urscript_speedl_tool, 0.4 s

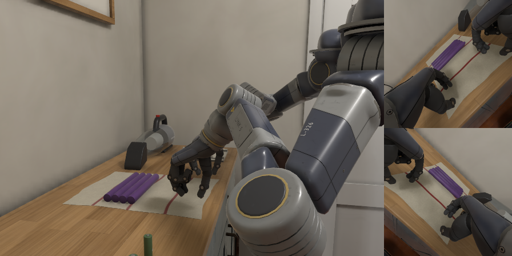R 40 254 850, -2 100 -4, -100 -2 4, 28, tips 15 25 124, 23 68 125, 7 69 125, -10 41 66, -21 39 59. L -1 255 687, 0 100 4, 90 1 -44, 29, tips 15 -25 124, 24 -68 126, 7 -69 125, -10 -40 66, -22 -39 60. Base. Camera 1178, 0 16 99, 100 0 0

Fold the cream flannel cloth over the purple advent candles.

speedl(in_tool([0.003, 0.001, 0.003, 0.00, 0.00, 0.00]), a=5) # right
rq_move(180) # right
set_thumb([0.000, 0.000, 0.000]) # right
set_index([0.000, 0.000, 0.000]) # right
set_middle([0.000, 0.000, 0.000]) # right
set_ring([0.000, 0.000, 0.000]) # right
set_little([0.000, 0.000, 0.000]) # right
speedl(in_tool([-0.001, 0.000, 0.003, 0.00, 0.00, 0.00]), a=5) # left
rq_move(178) # left
set_thumb([0.000, 0.000, 0.000]) # left
set_index([0.000, 0.000, 0.000]) # left
set_middle([0.000, 0.000, 0.000]) # left
set_ring([0.000, 0.000, 0.000]) # left
set_little([0.000, 0.000, 0.000]) # left
set_base([0.000, 0.000, 0.000])
